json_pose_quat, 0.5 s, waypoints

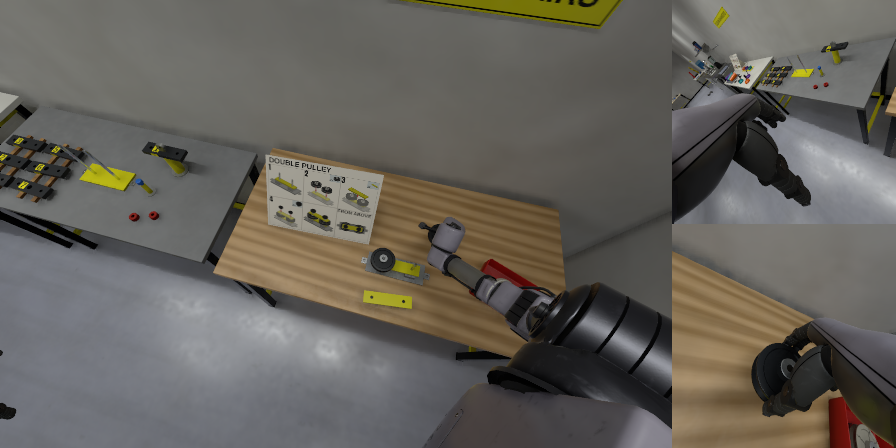R 243 -609 941, 0 -1 -100, 12 -99 1, 82, tips 14 1 125, 25 96 126, 5 98 126, -12 41 59, -27 38 54. L 592 425 1312, 0 0 -100, -100 0 0, 96, tips 15 12 123, 26 -105 124, 5 -106 125, -16 -106 122, -40 -102 103. Base. Camera 205 -43 1883, 32 -30 -90, -69 -73 0
{"right": {"position": [0.243, -0.609, 0.941], "rotation": [0.003, 0.998, 0.060, 0.001], "gripper": 0.082, "thumb": [0.014, 0.001, 0.125], "index": [0.025, 0.096, 0.126], "middle": [0.005, 0.098, 0.126], "ring": [-0.012, 0.041, 0.059], "little": [-0.027, 0.038, 0.054]}, "left": {"position": [0.592, 0.425, 1.312], "rotation": [0.001, 0.707, -0.707, 0.000], "gripper": 0.096, "thumb": [0.015, 0.012, 0.123], "index": [0.026, -0.105, 0.124], "middle": [0.005, -0.106, 0.125], "ring": [-0.016, -0.106, 0.122], "little": [-0.040, -0.102, 0.103]}, "base": [0.000, 0.000, 0.000]}

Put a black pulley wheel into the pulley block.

{"right": {"position": [0.237, -0.523, 0.981], "rotation": [0.000, 0.981, 0.196, 0.001], "gripper": 0.067, "thumb": [0.018, 0.046, 0.119], "index": [0.023, 0.071, 0.126], "middle": [0.005, 0.075, 0.124], "ring": [-0.012, 0.042, 0.057], "little": [-0.027, 0.039, 0.052]}, "left": {"rotation": [0.000, 0.707, -0.707, 0.000]}}
